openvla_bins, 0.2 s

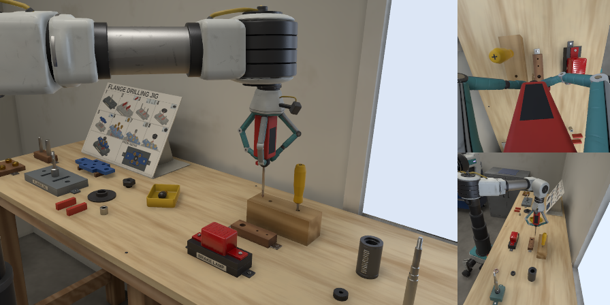R 87 42 1070, -3 95 31, -96 6 -27, 26, tips 0 -19 167, 18 9 168, -17 9 167. Base. Camera 567, 2 -95 -32

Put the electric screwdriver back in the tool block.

138 121 156 128 135 130 16 128 128 128 128 128 128 128 128 128 128 128 128
